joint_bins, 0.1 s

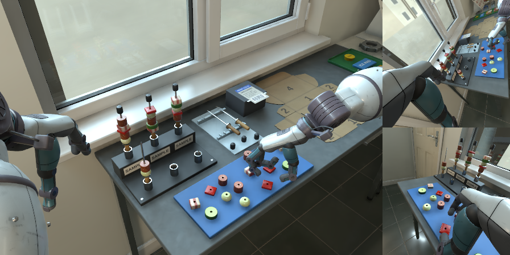R joints 72 64 -67 141 42 -56 63, 489 -89 851, -13 31 -94, 93 37 0, 32, tips 24 22 136, 24 95 138, 8 54 93. L joints 94 67 -43 99 102 -83 -27, 693 384 1117, 0 0 -100, -54 84 0, 119, tips 22 14 152, 30 -130 154, 6 -130 154. Torso joints 416. Base. Camera 207 548 1576, 53 -57 -62, -75 -66 -3

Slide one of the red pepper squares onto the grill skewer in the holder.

126 127 127 126 125 130 127 61 129 132 125 129 125 126 128 128 128 128 128 128 128 128 128 128 255 128 128 128 128 128 128 128 128 128 128 128 128 128
